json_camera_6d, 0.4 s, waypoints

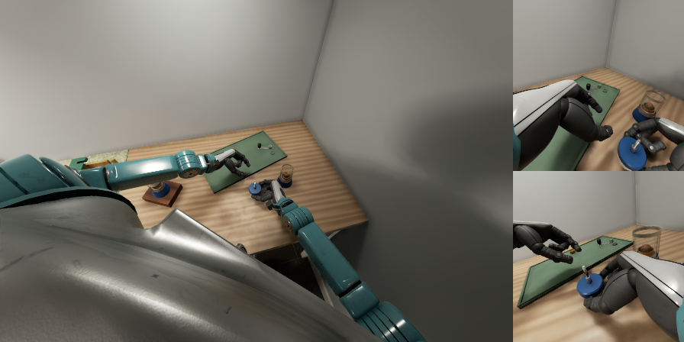R 1 78 674, -77 11 63, 35 -76 55, 21, tips 16 22 124, 16 70 125, 6 45 63. L -41 -7 665, 72 52 46, -19 79 -58, 19, tips 16 -23 124, 15 -71 125, 7 -43 74. Base. Head 30 54. Camera 605, 0 -59 -81
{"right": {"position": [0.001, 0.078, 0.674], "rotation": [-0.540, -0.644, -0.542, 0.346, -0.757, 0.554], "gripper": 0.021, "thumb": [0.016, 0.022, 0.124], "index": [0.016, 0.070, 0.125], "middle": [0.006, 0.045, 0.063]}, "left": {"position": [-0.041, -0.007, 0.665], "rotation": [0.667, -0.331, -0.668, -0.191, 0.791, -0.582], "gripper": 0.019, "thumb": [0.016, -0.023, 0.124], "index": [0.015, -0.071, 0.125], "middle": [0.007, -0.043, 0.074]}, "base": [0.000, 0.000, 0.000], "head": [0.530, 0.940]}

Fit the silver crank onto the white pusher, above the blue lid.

{"right": {"position": [0.002, 0.078, 0.675], "rotation": [-0.541, -0.644, -0.541, 0.346, -0.756, 0.555], "gripper": 0.006, "thumb": [0.017, 0.045, 0.118], "index": [0.018, 0.047, 0.118], "middle": [0.006, 0.045, 0.063]}, "left": {"position": [-0.032, -0.081, 0.716], "rotation": [0.665, -0.483, -0.569, 0.082, 0.805, -0.588], "gripper": 0.014, "thumb": [0.015, -0.027, 0.123], "index": [0.016, -0.064, 0.124], "middle": [0.007, -0.043, 0.074]}, "base": [0.000, 0.000, 0.000], "head": [0.528, 0.940]}
